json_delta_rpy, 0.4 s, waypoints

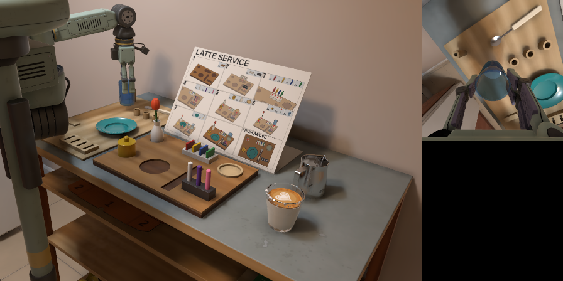R 713 239 101, 0 0 -100, -50 -87 0, 56. Base. Camera -220 -787 546, 74 51 -43, 59 -81 6

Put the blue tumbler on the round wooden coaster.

{"arm": {"position": {"x": -39.0, "y": -154.5, "z": 44.1}, "rotation": {"roll": 0.2, "pitch": 0.4, "yaw": -0.1}, "grip": 0.43}, "base": {"forward": 0.0, "left": -0.1, "turn_left": 0.0}}
